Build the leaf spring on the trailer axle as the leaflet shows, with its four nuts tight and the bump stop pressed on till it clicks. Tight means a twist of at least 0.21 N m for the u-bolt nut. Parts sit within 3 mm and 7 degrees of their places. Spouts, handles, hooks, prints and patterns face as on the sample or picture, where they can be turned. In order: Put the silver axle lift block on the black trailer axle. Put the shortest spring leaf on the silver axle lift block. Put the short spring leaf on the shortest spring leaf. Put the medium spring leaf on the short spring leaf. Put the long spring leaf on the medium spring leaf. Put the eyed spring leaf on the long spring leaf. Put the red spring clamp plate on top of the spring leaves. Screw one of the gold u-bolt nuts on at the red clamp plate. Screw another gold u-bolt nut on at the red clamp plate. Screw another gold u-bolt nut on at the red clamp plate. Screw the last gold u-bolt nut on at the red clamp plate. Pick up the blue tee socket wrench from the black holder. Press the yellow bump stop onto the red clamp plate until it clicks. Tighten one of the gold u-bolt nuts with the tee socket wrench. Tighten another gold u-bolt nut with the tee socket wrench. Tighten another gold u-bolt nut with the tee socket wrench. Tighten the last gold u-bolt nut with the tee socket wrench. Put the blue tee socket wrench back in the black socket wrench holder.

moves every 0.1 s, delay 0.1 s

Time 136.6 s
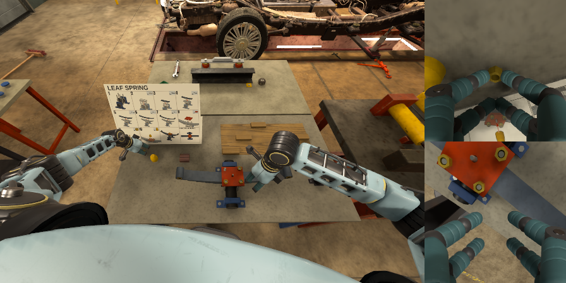C557 R544642297493600499578506562028t518478631i519522631m481522631r481478631e611586255 L410690360518593531413500550011t518513630i519486631m481494628r481507628e401592282 E512557

R543495494516490510500r500499500 L508474496501500503500
R552496494514487505500 L516466493501499507500
R559497495513485499500 L527464489501498513500
R563498497511484494500 L537465486502497516500
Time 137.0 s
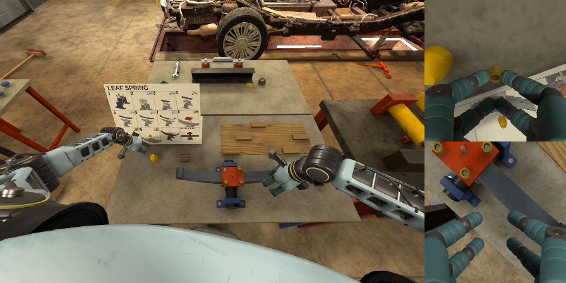C557 R557640296480597515570503571028t518478631i519522631m481522631r481478631e624576236 L412683359514594531413497550011t518513630i519486631m481494628r481507628e396587280 E512557

R563498500511484490500 L546467484502497515500
R561498503510484487500 L552470482502497511500
R558498505509484485500 L556473480501498504500
R555498508507485483500 L558476479500499499500
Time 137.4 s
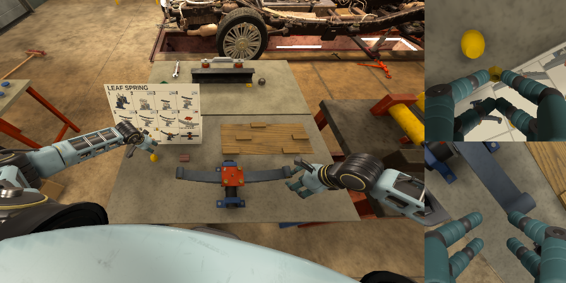C557 R578639297485596525555488583028t518478631i519522631m481522631r481477631e628563224 L425672354497594533414481547011t518513630i519486631m481494628r481507628e392583279 E512557

R551498510505486482500 L559478478500500495500
R549498512503487481500 L560480478499501494500
R547498514501488480500 L560482477499501493500
R547499516499489480500 L560482478498501493500
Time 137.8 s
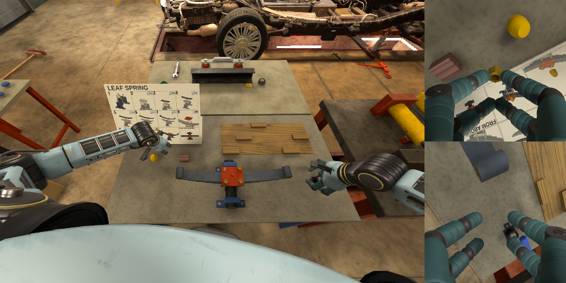C557 R596639300499595530536473589028t518478631i519522631m481522631r481477631e629558220 L445664347499594533413483546011t518513630i519486631m481494628r481507628e394585279 E512557

R547499518496489481500 L560482477498501493500
R547500519493489485500 L560482478498501493500
R546502520489489493500 L560482478498501494500e523517511
R543505519485489500500 L560481478498501494500e527517512
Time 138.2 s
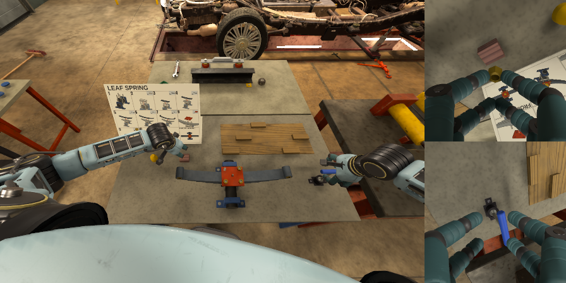C557 R613639306515595527517470594028t518478631i519522631m481522631r481477631e628561223 L466658340507595532412491547011t518513630i519486631m481494628r481507628e399591281 E512557

R539508518483490506500 L560481478498501494500e530517512
R533514515482491509500 L560481478497501493500t500494498i500513495e533518511
R528521513484491510500 L560482477497501493500e536518511
R521526510488492509500 L559483477499500495500e540518511
